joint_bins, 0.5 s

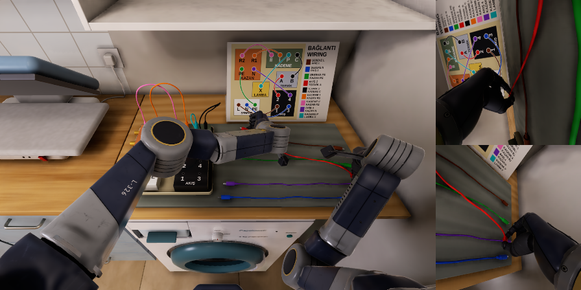R joints 1 25 27 116 -19 -98 -19, 429 -406 962, -10 -22 -97, 91 -42 0, 0, tips 15 37 124, 16 59 126, 7 45 63, -10 43 56, -22 42 51. L joints -25 80 -108 36 34 -62 34, 661 -115 929, 49 59 -64, -78 63 -1, 0, tips 15 -37 122, 16 -58 124, 7 -44 66, -9 -41 58, -21 -40 53. Torso joints 595. Base. Head 0 48. Camera 113 -3 1455, 67 0 -75, 0 -100 0

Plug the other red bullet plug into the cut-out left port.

125 148 127 118 135 113 131 0 128 128 128 128 128 128 128 128 128 128 128 128 128 128 128 172 153 155 183 155 118 151 0 127 135 132 126 119 133 127 127 127 128 126 127 128 128 127 127 128 128 128 128 128
